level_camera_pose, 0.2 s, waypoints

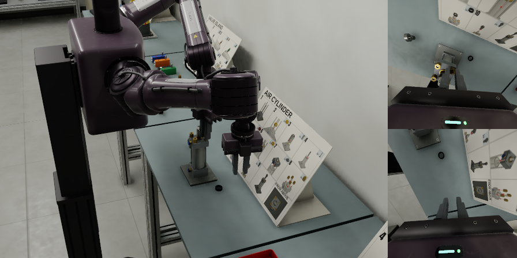R 138 794 1075, 0 100 0, 99 0 15, 19. L 39 791 1268, -1 100 1, 57 1 -82, 12. Base. Camera 966, 0 52 86, 100 0 0
R534699519500600500599500515019 L510698567499600501557501418012 B500500500

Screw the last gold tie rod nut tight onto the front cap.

R535699519 L510698567500600500510500400000
